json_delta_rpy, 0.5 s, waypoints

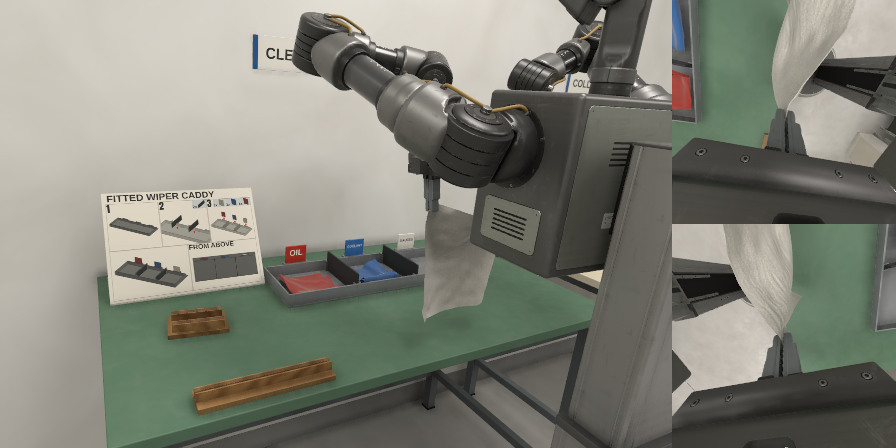R 338 -120 348, -13 0 -99, 99 1 -13, 2. L 334 109 341, -10 -9 -99, -99 -6 11, 2. Base. Camera -480 739 583, 86 -42 -28, -42 -91 6

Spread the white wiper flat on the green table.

{"right": {"position": {"x": -2.5, "y": -0.3, "z": -1.9}, "rotation": {"roll": 0.3, "pitch": 0.1, "yaw": 1.6}, "grip": 0.00}, "left": {"position": {"x": -9.6, "y": 4.6, "z": 5.6}, "rotation": {"roll": 4.5, "pitch": 2.5, "yaw": -1.3}, "grip": 0.00}}
